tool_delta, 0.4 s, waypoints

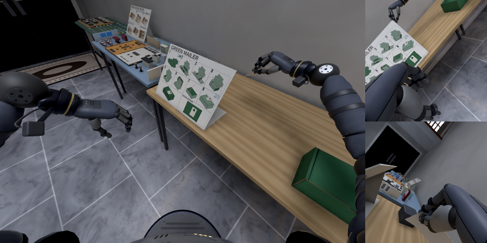R 336 291 573, -43 70 57, -42 -71 56, 0, tips 16 41 124, 22 51 126, 4 52 124, -12 52 121, -27 49 109. L -216 348 265, 6 100 4, -91 7 -40, 45, tips 15 -17 125, 21 -77 125, 4 -77 125, -13 -78 122, -27 -80 109. Base. Head 0 49. Camera 1303, 0 75 66, 100 0 0

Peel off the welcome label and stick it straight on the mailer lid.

R499501505500500500500t502512496i498490496m500499499r500498499l500500500 L497499502500501500499t500500500i500500500m500500500r500500500l499500500 B496500482
